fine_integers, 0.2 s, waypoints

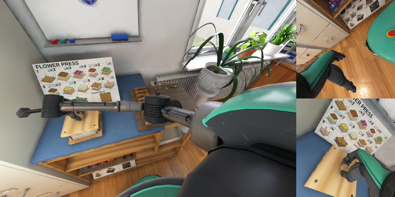R 536 64 915, 1 0 -100, 95 -30 1, 19, tips 15 30 124, 25 62 126, 6 64 125, -10 43 56, -22 41 51. L 50 374 457, -34 19 -92, -94 -2 34, 96, tips 15 12 123, 21 -106 124, 4 -106 125, -13 -107 122, -28 -104 102. Base. Head -33 43. Camera 96 -45 1369, 58 -40 -71, -54 -84 3
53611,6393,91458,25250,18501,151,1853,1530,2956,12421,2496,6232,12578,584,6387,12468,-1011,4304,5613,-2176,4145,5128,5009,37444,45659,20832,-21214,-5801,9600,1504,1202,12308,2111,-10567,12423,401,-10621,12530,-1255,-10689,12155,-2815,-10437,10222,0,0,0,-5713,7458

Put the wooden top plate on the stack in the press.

53615,6764,91226,25250,18496,157,376,1943,5669,11414,2096,4532,11878,548,5123,11899,-1046,4270,5577,-2137,4141,5124,4996,37443,45666,20835,-21216,-5800,9600,1502,1196,12309,2112,-10563,12425,401,-10617,12531,-1257,-10692,12153,-2817,-10435,10223,4,-13,1,-5711,7457
